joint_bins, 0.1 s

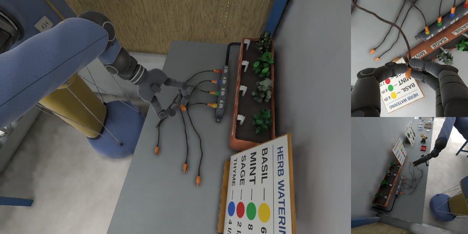R joints 121 56 -119 137 -73 -31 122, 702 -314 224, 64 -9 -76, 57 72 39, 4, tips 0 -16 159, 15 9 160, -15 13 161. Torso joints 669. Base. Camera 770 -655 785, -13 46 -88, 99 9 -10

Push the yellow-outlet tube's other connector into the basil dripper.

126 117 131 123 130 133 124 0 128 128 128 128 128 128 128 128 128 128 128 128 128
